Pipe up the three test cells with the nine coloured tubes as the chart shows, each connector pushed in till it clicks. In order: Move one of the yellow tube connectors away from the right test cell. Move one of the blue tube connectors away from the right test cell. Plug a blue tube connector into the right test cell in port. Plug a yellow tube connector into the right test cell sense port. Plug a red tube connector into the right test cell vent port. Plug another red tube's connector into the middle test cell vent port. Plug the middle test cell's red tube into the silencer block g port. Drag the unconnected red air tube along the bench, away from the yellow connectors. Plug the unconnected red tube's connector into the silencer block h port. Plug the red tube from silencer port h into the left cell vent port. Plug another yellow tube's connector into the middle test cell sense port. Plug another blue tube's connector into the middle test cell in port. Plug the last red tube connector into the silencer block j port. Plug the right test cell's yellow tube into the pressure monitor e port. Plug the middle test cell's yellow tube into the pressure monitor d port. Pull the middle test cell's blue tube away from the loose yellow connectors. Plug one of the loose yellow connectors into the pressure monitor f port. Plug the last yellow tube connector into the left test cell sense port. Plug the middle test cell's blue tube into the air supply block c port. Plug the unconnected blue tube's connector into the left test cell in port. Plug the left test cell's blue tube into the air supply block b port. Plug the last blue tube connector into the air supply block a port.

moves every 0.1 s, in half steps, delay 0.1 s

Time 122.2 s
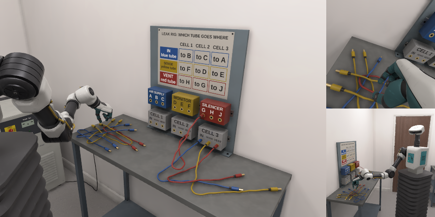C521 R423638563486597519581499559010t515529624i515564625m507543574r490540566l479539560e406603460

hold
hold
hold
hold
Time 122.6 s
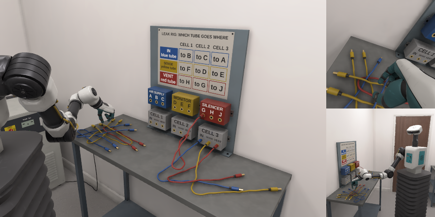C521 R423638564486597519581500559010t515529624i515564625m507543574r490540566l479539560e405603460

hold
hold
hold
R491522507t500503500i500499500
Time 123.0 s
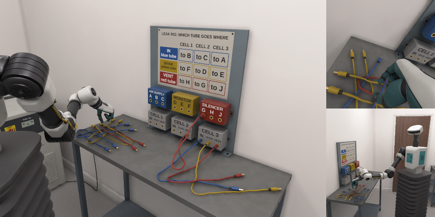C521 R423638564486597519581500559010t515529624i515564625m507543574r490540566l479539560e405603460

R484550514
R482564515t501509498i501493498m500500498r500500498l500500498
R488560512502500502500t500502500i500499500m499500500r499500500l501500500
R493550507t501507498i501494499m500500499r500500499l501500499
